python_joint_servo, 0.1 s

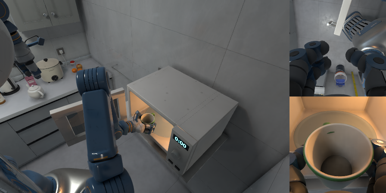R joints -35 56 -30 134 -117 66 -87, 453 -261 1185, 61 -71 -34, -76 -65 1, 70, tips 0 -46 116, 15 45 117, -15 46 117. L joints -38 -3 -14 90 -18 95 77, 349 175 1553, 9 -6 -99, -57 -82 0, 23, tips 0 24 116, 15 -22 117, -15 -22 117. Torso joints 430. Camera -121 -284 1866, 76 5 -65, 8 -100 1
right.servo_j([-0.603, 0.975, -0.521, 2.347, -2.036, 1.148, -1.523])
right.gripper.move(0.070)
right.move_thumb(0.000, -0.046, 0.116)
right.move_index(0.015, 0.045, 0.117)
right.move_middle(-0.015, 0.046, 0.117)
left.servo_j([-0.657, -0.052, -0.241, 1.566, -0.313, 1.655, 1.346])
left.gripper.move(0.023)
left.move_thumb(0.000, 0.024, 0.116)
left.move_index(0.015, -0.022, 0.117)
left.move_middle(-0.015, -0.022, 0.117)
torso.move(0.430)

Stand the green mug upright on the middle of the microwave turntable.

right.servo_j([-0.508, 0.949, -0.600, 2.310, -2.207, 1.108, -1.510])
right.gripper.move(0.055)
right.move_thumb(0.000, -0.027, 0.112)
right.move_index(0.014, 0.029, 0.114)
right.move_middle(-0.014, 0.028, 0.114)
left.servo_j([-0.656, -0.052, -0.242, 1.567, -0.313, 1.655, 1.345])
left.gripper.move(0.024)
